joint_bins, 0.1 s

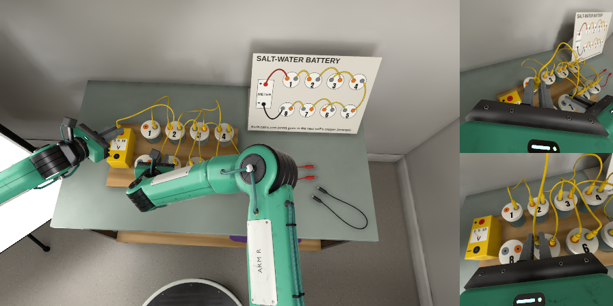R joints 99 3 -127 97 -138 69 123, 654 26 135, 75 -7 -65, -10 -99 0, 11. L joints 81 50 -93 104 -130 25 36, 711 147 237, 67 -56 -49, -64 -77 0, 10. Torso joints 647. Base. Camera 286 -170 1062, 38 -2 -93, -4 -100 1

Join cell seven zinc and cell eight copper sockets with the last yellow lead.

127 128 128 128 128 128 128 0 128 128 128 128 128 128 128 0 128 128 128 128
